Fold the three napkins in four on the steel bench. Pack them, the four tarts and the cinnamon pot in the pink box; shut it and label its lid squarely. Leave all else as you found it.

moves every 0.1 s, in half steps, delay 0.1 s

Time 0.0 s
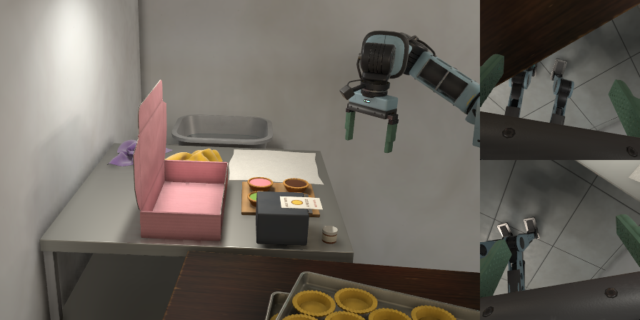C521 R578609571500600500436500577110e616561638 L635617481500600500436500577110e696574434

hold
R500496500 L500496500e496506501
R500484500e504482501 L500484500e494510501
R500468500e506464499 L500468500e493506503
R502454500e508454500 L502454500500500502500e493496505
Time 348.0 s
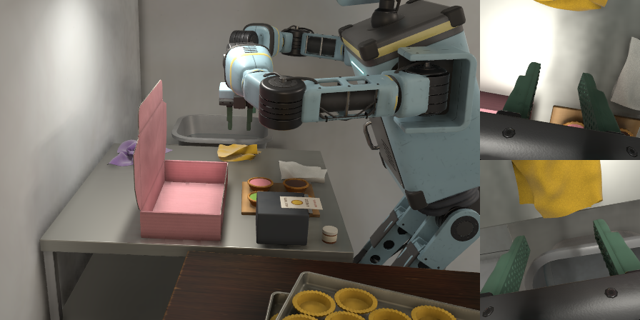C521 R501615667500599487400500499065e549568735 L498613616501597526600500495041e518570527

R506504481502480502500e488494489
R507504479502476502497
R507504479503474503500
R507506479503472503497
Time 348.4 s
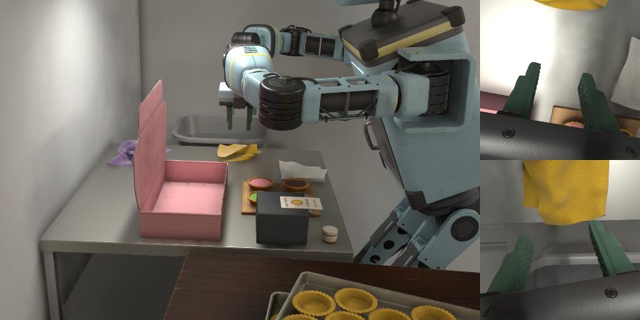C521 R503616662500599488402498480059e546568732 L498613616501597526600500495041e518570527

R507508477503470503500
R507508477502470502497
R507506477502470502500
R507506477503470503497
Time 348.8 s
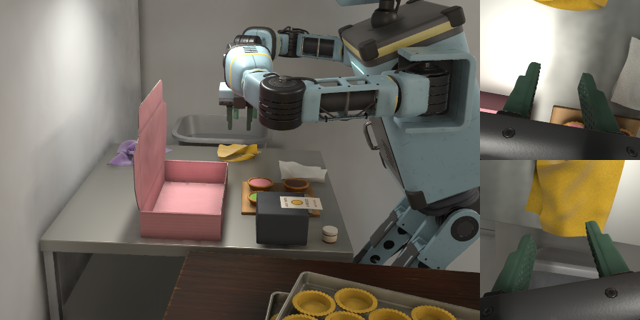C521 R504618658500599490408496461053e543569730 L498613616501597526600500495041e518570527

R509508479503468503500
R507508479503468503497
R506508481502470502500
R506508483502472502500
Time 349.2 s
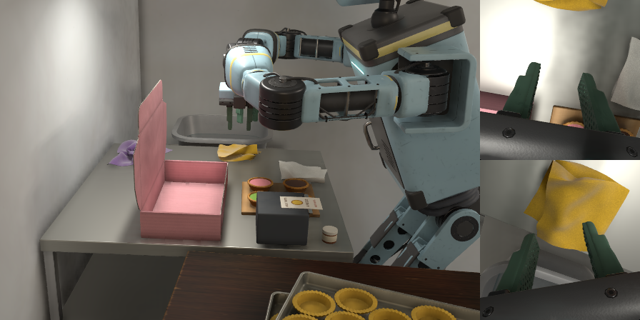C521 R506619653500600493420496440047e540569727 L498613616501597526600500495041e518570527

R505508485502472502500
R507508485502470502500e492496490
R507508487504468501500
R505508487504466501497
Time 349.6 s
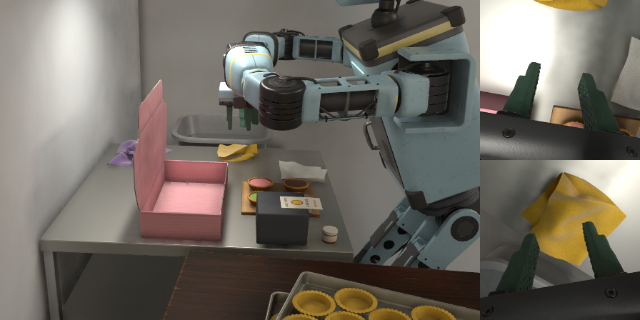C521 R507621650500600494435495424047e538570724 L498613616501597526600500495041e518570527

R505510487502466500500
R507510485502464502500
R507510487503464503500
R505510487504464501500
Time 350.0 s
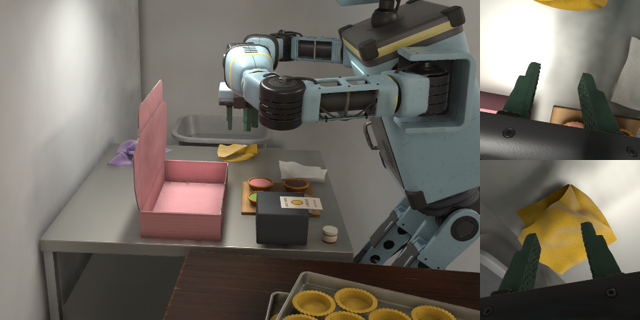C521 R509623647501600496458497410044e536570721 L498613616501597526600500495041e518570527

R505512487502466500500
R505512489502468500497
R506512491504470501500
R504512491504474501497
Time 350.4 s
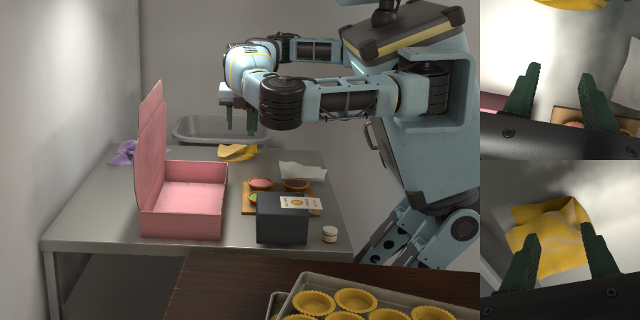C521 R510626644501600498482498402041e534572719 L498613616501597526600500495041e518570527

R504512493502478500500
R503512495500482500500
R503514497500486500500e498498498
R500514498500492500500
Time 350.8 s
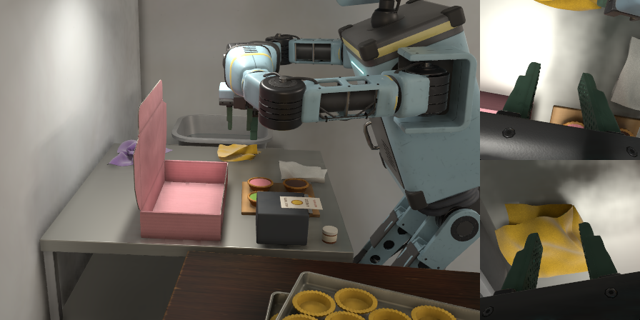C521 R511629643501600500499500400040e533573717 L498613616501597526600500495041e518570527

R498514498500496500500
R500518498
R500520500
R500522500
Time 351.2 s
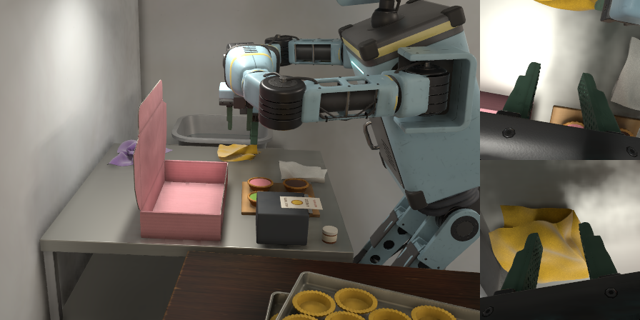C521 R510633643501600500500500400040e533574716 L498613616501597526600500495041e518570527

R500522500
R500520500
R500514500
R500508500
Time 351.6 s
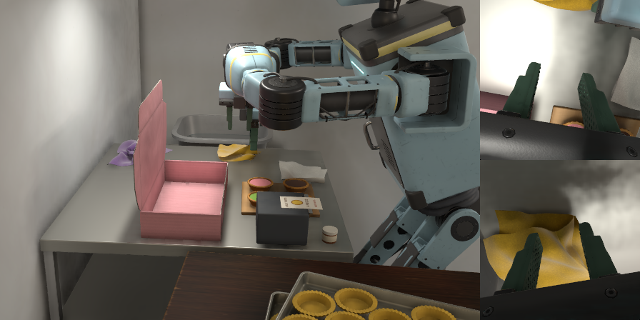C521 R510637643501600500500500400040e533576716 L498613616501597526600500495041e518570527

R500504500
hold
hold
R500500500500500500492
hold
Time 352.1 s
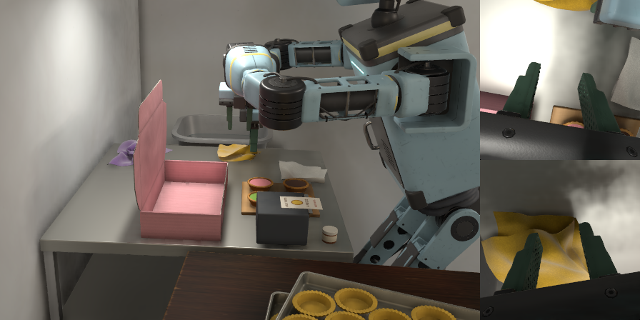C521 R510637643501600500500500400040e533577716 L498613616501597526600500495041e518570527

hold
hold
R500500500500500500494
hold
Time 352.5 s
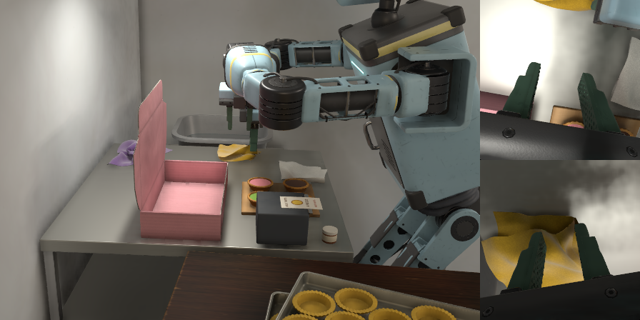C521 R510637643501600500500500400026e533577716 L498613616501597526600500495041e518570527

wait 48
R500500500500500500490
R500500500500500500490
R500500500500500500497
hold
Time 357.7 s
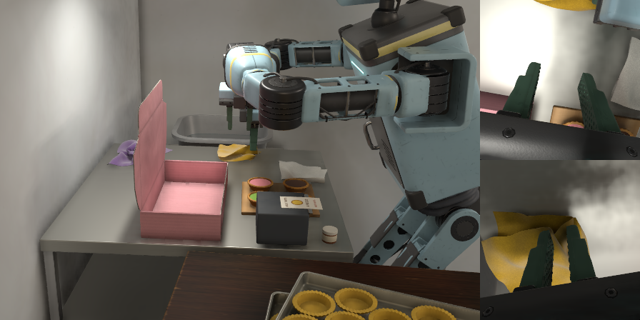C521 R510637643501600500500500400016e533577716 L498613616501597526600500495041e518570527

R500500500500500500495
hold
hold
hold
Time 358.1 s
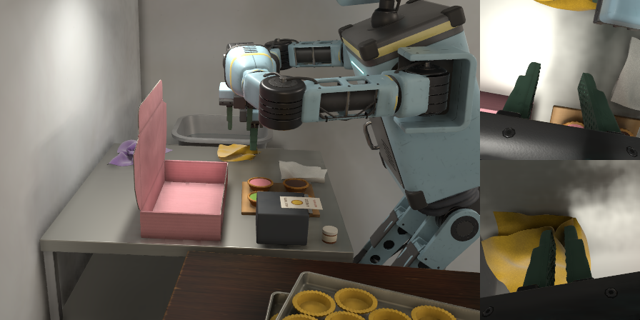C521 R510637643501600500500500400012e533577716 L498613616501597526600500495041e518570527

R500500500500500500496
hold
R500500500500500500503
hold
R500500500500500500495
hold
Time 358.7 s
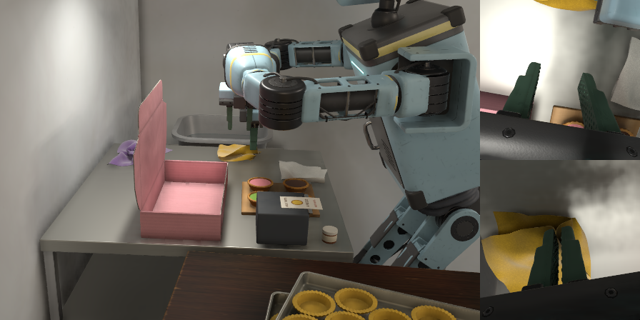C521 R510637643501600500500500400006e533577716 L498613616501597526600500495041e518570527

hold
hold
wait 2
L494496489502500500500
L489492475504500499500
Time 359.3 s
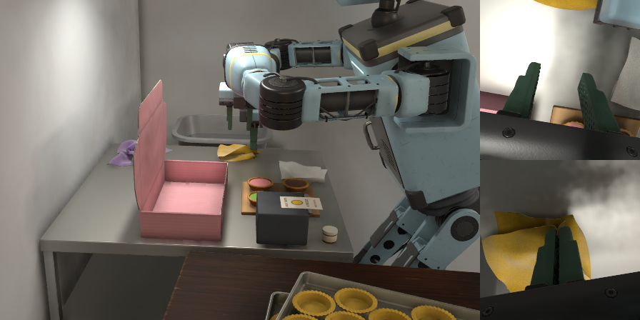C521 R510637643501600500500500400002e533577716 L498613616501597526600500495041e518570527

R501500496504500501500 L483488464506500499500e511496461
R501500494506500501500 L480486459508500500500e514496456
R502500490510502500500 L481484457510500500500
R501502488512502501500 L481484455510500500500
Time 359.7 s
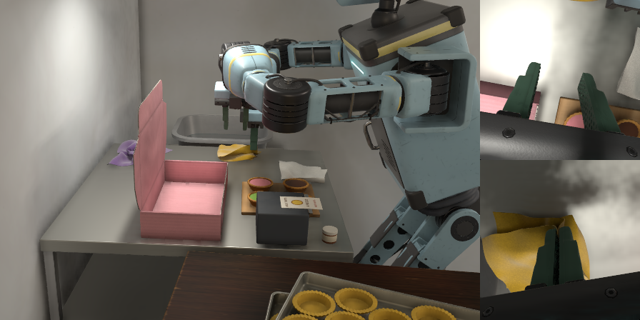C521 R511637642500600503500503400002e531576713 L494610607502595531600500496041e521570517

R501504486512502501500 L481484457511500498500
R503502486513502499500 L484484460511500498500
R503504488513502499500 L489486467510500500500
R502506490512502501500 L493488474510500500500
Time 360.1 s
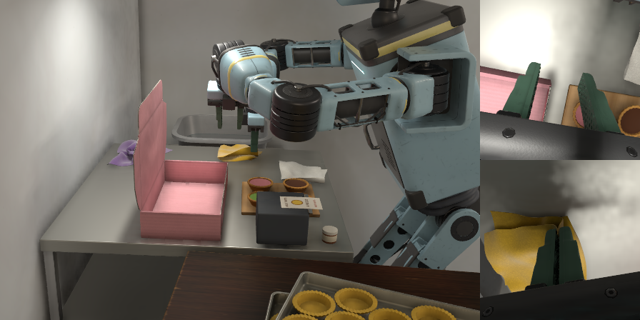C521 R511638639501599512499512401002e528576706 L491606599502592539600500495041e524572509

R504510491512502501500 L496490483510500500500
R504512491510500500500 L497490487510500500500
R504514493511500498500 L498490489508500500500
R504512493510502500500 L500492492508500500500
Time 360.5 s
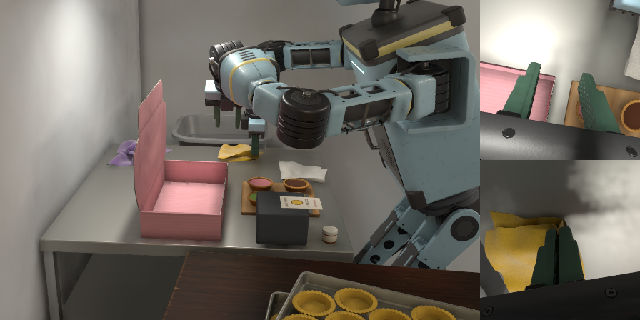C521 R512640637501598520498520402002e526576701 L490604595502589545600500495041e526573505

R501510494508502500500 L501494494508500500500
R501508496 L501494496506500499500
R503504497502500500500
hold
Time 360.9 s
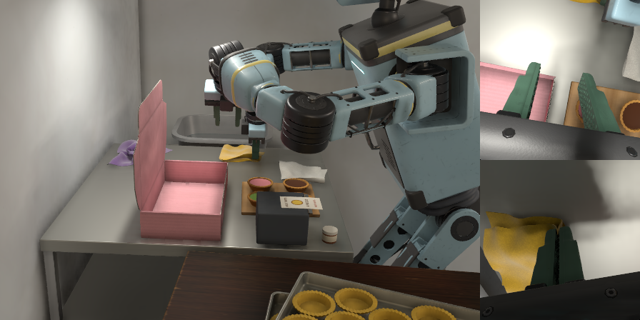C521 R512642636501597525497525403002e524577697 L490603593502587550600500495041e528574502

R500502500
hold
R500502500500500498510
R500502500500500498507
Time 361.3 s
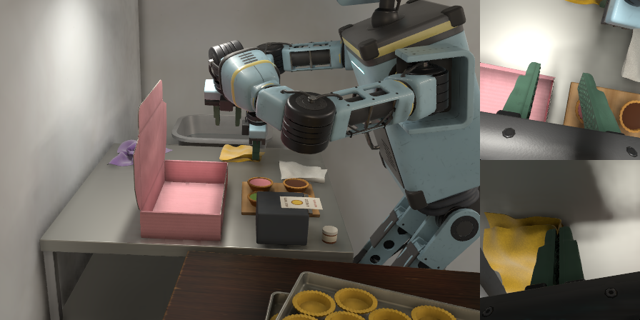C521 R512642636501597526497526403004e524577697 L490603594502587550600500495041e528574502

R500502498500500500505
R501502496
R501502494500500500507
R500502490
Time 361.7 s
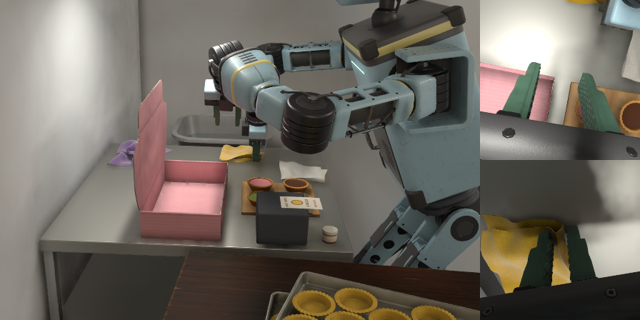C521 R512643635501597526497526403016e524578696 L490603594502587550600500495041e528574502

R501502488
R501502486
R500502484
R499502485
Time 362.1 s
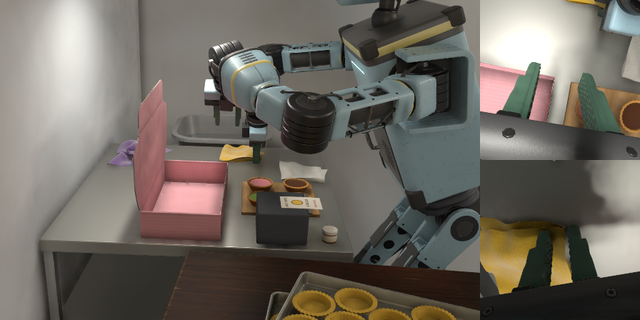C521 R513643632502597526497526403018e523578693 L490603594502587550600500495041e528574502

R500500490500500500507
R499490496496500501500
R498478502492500500507
R495464505490498500500 L500500500
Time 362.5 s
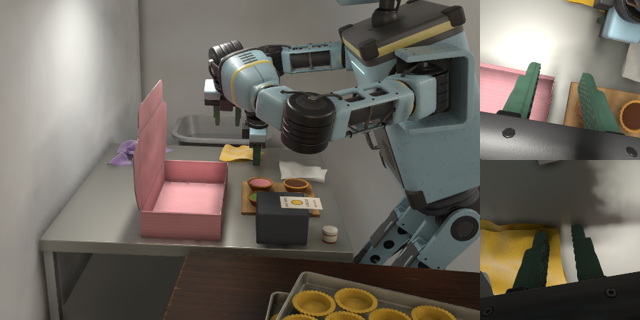C521 R512642631501597524497524403030e523578694 L490603594502587550600500495041e528574502

R494456507487498501505
R494456509485498501500
R492464510486498499506
R488476516488500499500
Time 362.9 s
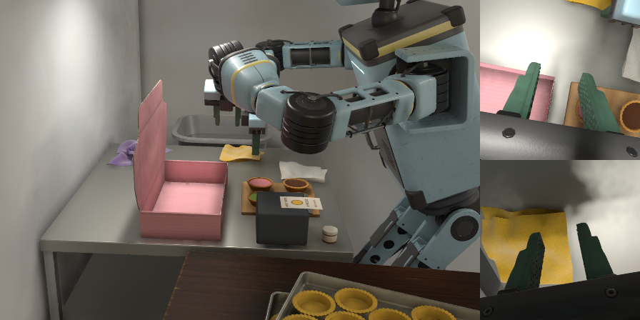C521 R511634632501599516498516401035e525575699 L490603594502587550600500495041e528574502

R487486522490504500506e513488536
R483490529492506500500
R480490535492506500506
R479492538492504500500
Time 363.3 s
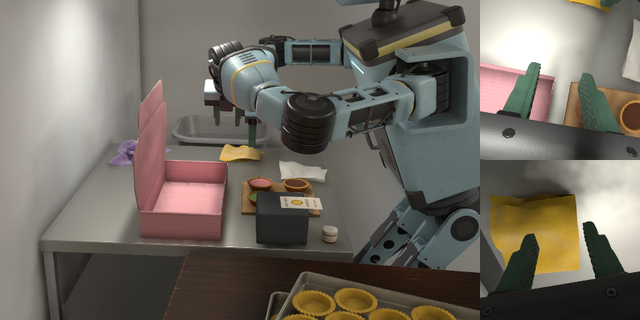C521 R508630637501600508496508400047e527572707 L490603594502587550600500495041e528574502

R478494542494504501506
R479494540494504501500
R480494535494504501506
R486496528
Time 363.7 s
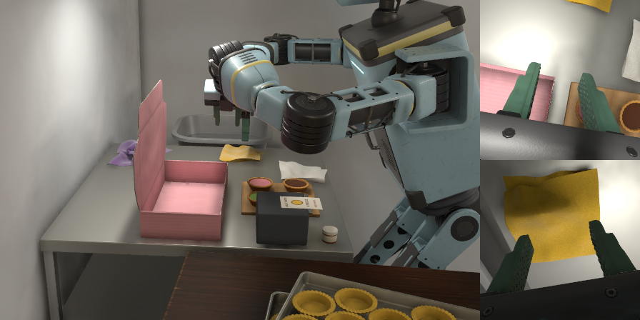C521 R504628645501600502493502400059e532572715 L490603594502587550600500495041e528574502

R489498520
R494500511498500500500
hold
hold
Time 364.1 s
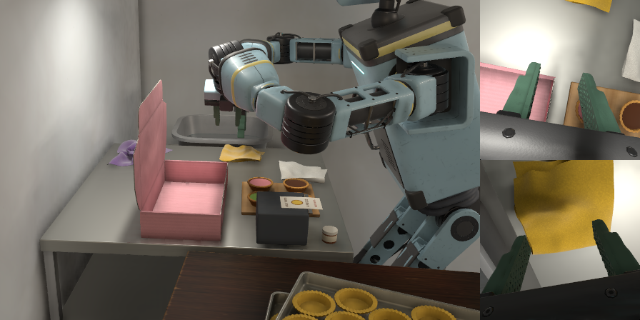C521 R501628650501600500492500400065e534572719 L490603594502587550600500495041e528574502

R500500500
R502502500
R507514497501504496500
R512530492500508490500
R515540489499508485500
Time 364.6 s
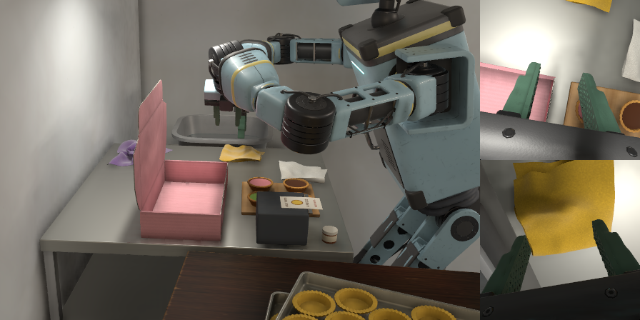C521 R502629650502600500491500400065e534573719 L490603594502587550600500495041e528574502

R517544489497508485500
R516544491497508487500
R511538494498506491500
R507530497
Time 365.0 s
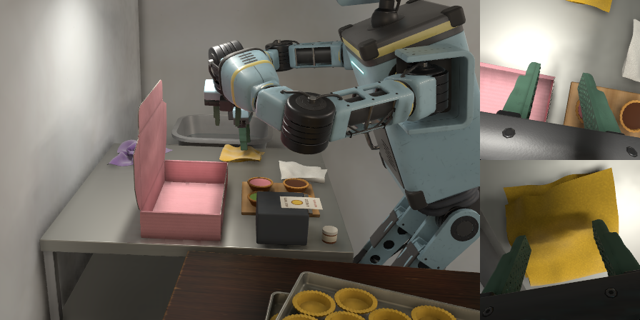C521 R506639647513599498484500401065e534580717 L490603594502587550600500495041e528574502

R502524498500502498500e498504498
R500518500
R500514500
R502512500
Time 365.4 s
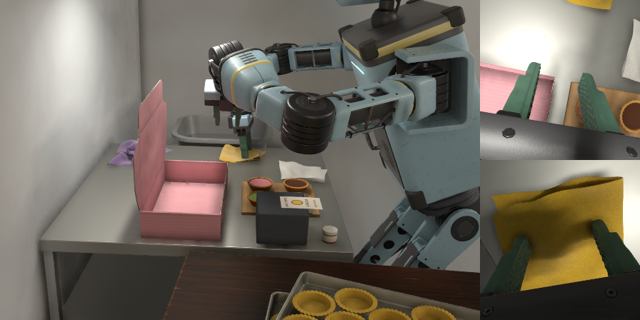C521 R506643647514599498483500402065e534580716 L490603594502587550600500495041e528574502

R502510500
R506508501500498500500
R509506504498494498500
R516506510499492496500
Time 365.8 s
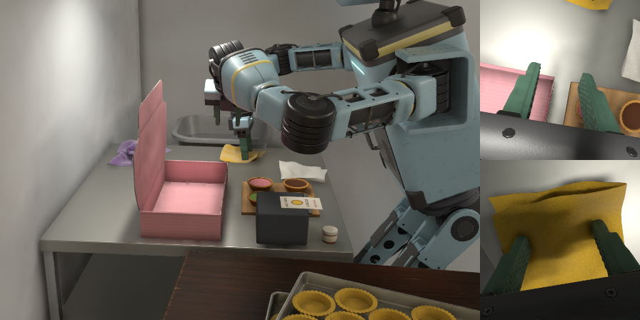C521 R506644647514599498483501401065e534581716 L490603594502587550600500495041e528574502

R524506513499490494500
R530506515497488493500
R531506515497488493500
R532506513499490494500
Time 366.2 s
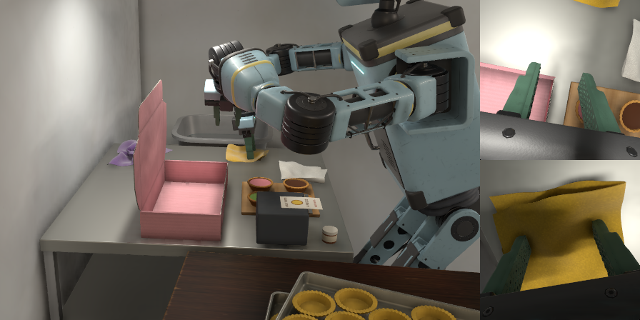C521 R511644649517598499491500400065e535581718 L490603593502587550600500495041e528574502

R533508507499492494500
R534508503499494494500
R538506502
R543506501499498496500
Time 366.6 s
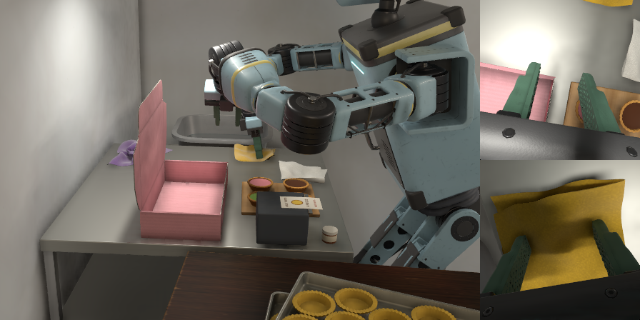C521 R518644651521598500497501400065e537582721 L490603593502587550600500495041e528574502

R547508502
R551508501499500496500
R555508500499500496500e513502515
R555508500499500496500
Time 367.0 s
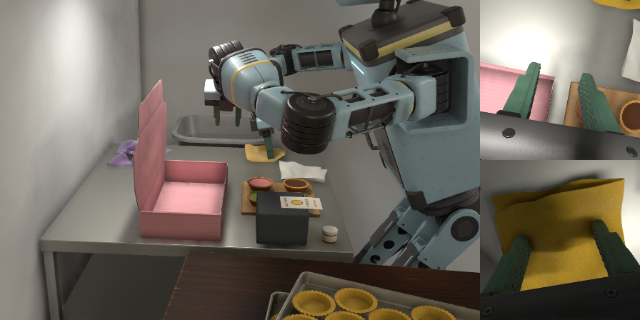C521 R528644651523597500498501400065e540582724 L490603594502587550600500495041e528574502

R555508500499500496500
R555508500
R555508500
R553508499497498495500
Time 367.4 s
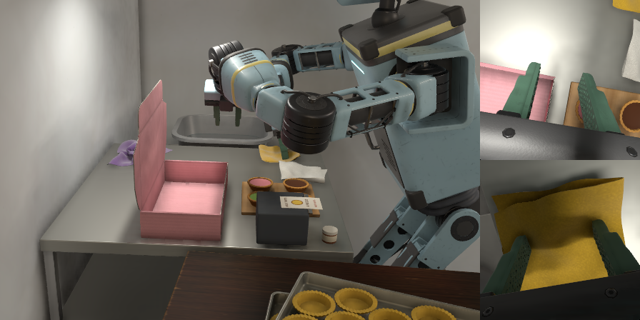C521 R537644650524597501498501400065e541583725 L490603593502587550600500495041e528574502

R549508499
R543508499
R537508500
R529508500
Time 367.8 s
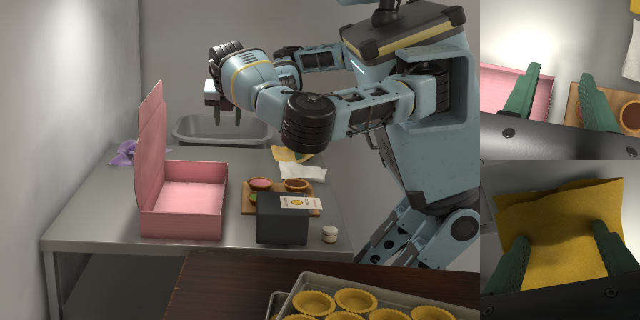C521 R547644650525597500499501400065e543584726 L490603593502587550600500495041e528574502

R523508499
R515508499
hold
hold
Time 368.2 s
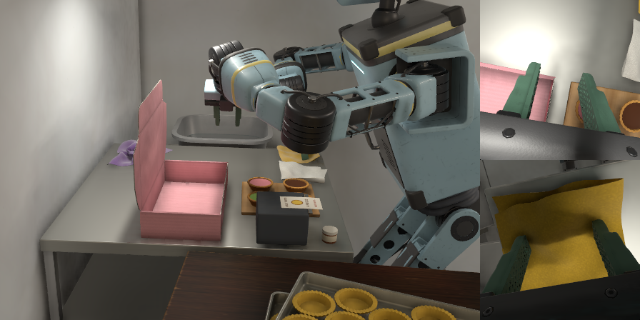C521 R551644650525597500499501400065e543585726 L490603594502587550600500495041e528574502

R504498501500506498500
R502488500500510500500
R500476500502514500500
R498468500504516501500
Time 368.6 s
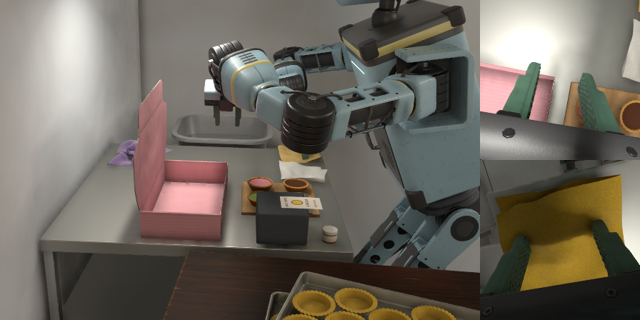C521 R552643650526597500495501400065e543585727 L490603594502587550600500495041e528574502

R498466500504518501500e496476501
R496466501503520503497e497474503
R492470500503522503500
R489472502505524503500
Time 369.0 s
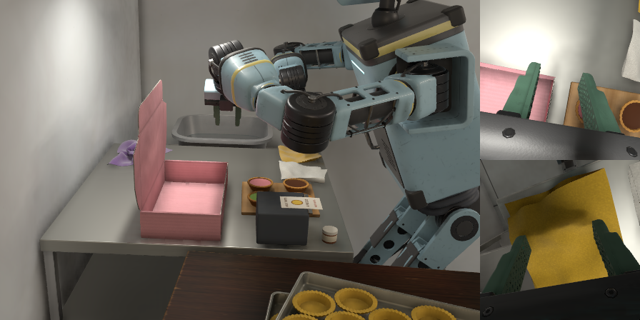C521 R551636650524597499482504402062e542580727 L490602594502587550600500495041e528574502

R483472504505526505500
R474470507503526505496
R469470510503528505500
R465472511505530505500
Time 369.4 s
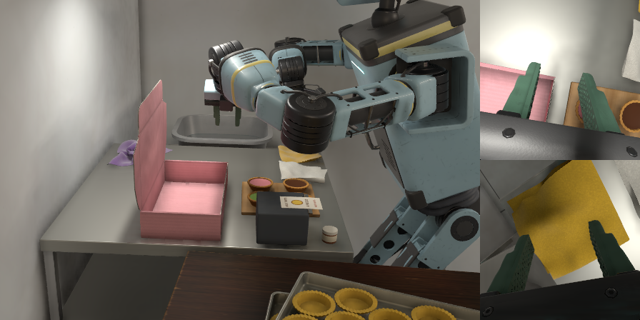C521 R546629651521598498461506408058e543575729 L490603594502587550600500495041e528574502

R459474511507530506500
R456474513507532506496
R454474512505532505500
R454478512505532507500
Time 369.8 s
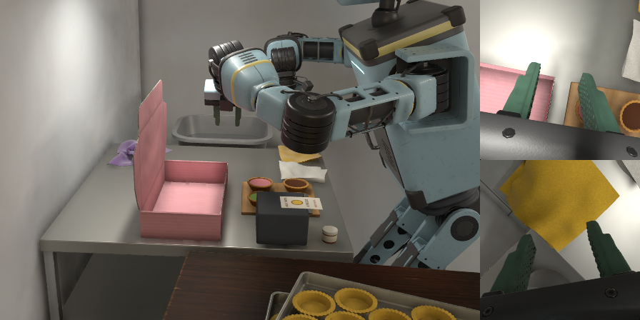C521 R539623653517599498443508418054e544572730 L490603594502587550600500495041e528574502

R452482512505532507500
R453482510505532505496e498480500
R455486509507532506500
R457490507507532508500
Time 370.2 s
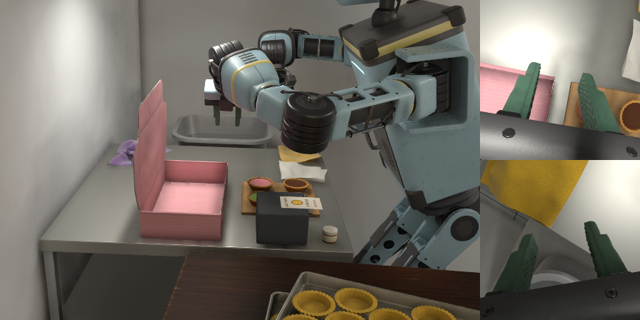C521 R527618656511599499422508437050e543568730 L490603594502587550600500495041e528574502

R457494507503532507500
R457494507501530506496
R457496507501530506500
R458496505501532506500
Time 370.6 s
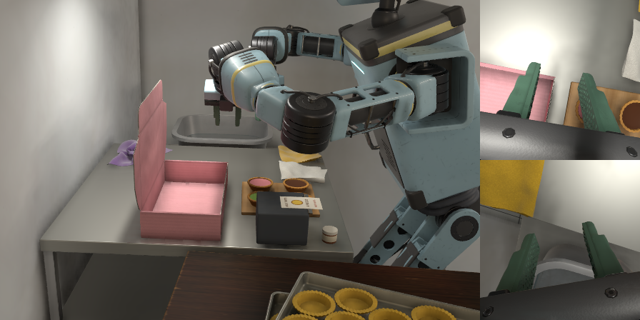C521 R518617658507600499410506457046e543567730 L490603594502587550600500495041e528574502

R456496505501532506500
R456496505501532506497
R454496504501532506500
R454496506501532506500
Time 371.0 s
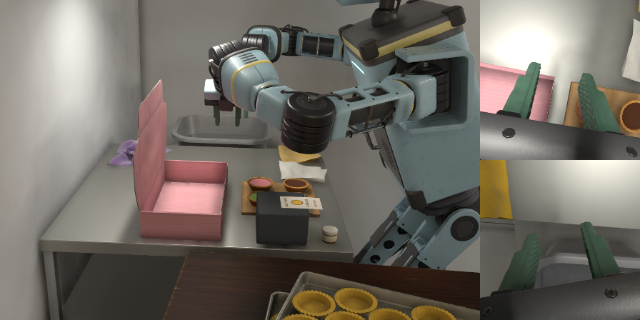C521 R510616659503600499403502478043e542567729 L490603594502587550600500495041e528574502

R454496506501530506500e492492490
R456498505501530506496e492490490
R456498503501532506500
R456498505501532506500
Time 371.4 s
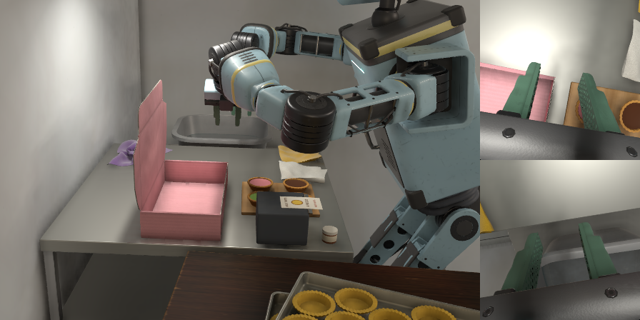C521 R499616660498600499400498504039e539565726 L490603594502587550600500495041e528574502

R458498505501530506500
R460498504499530506497
R461498502501530506500
R462500504501530506500
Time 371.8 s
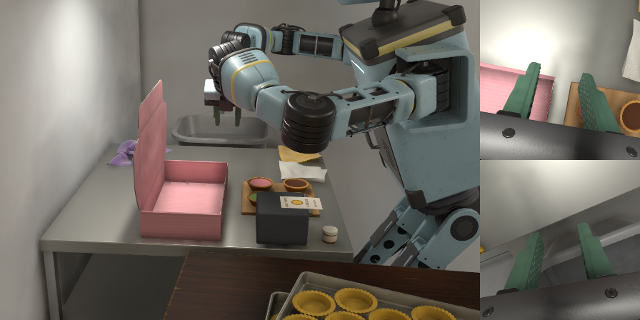C521 R489615661494600501404494527036e537566723 L490603594502587550600500495041e528574502

R463502502499530506500
R463502500498530508500
R464504498498530508500
R462506498496532507500
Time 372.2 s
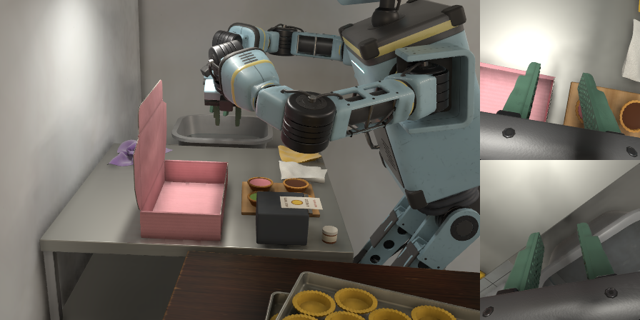C521 R482615662490599502412490546036e535566721 L490603594502587550600500495041e528574502

R460508495496534509500e489500485
R460510495496534509500e487498483
R460510495496534509500
R462508496496534509500
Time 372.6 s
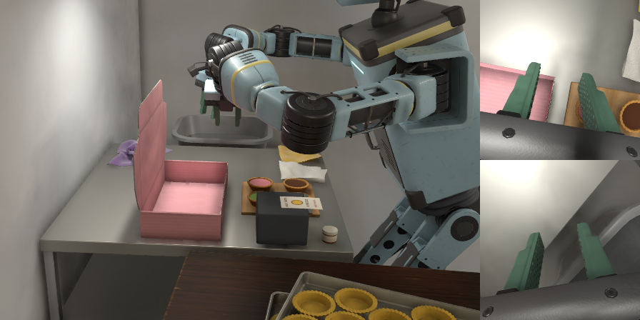C521 R473617661484599503429486569036e532566716 L490603594502587550600500495041e528574502

R462512494496534507500
R463514492498532508500
R465514492498532508500
R469514493496530507500
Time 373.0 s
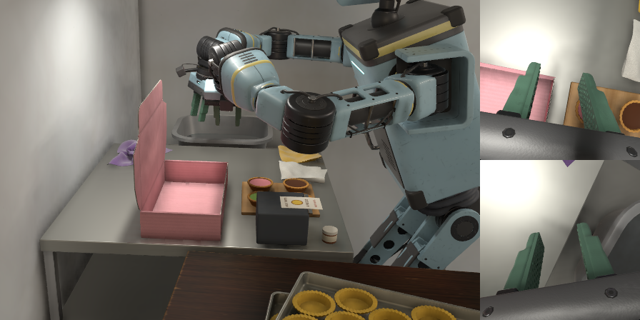C521 R465620660480598505447484583036e530568712 L490603594502587550600500495041e528574502

R471512494496528507500
R471512494498526508500
R473512494498526508500
R477512495499522506497
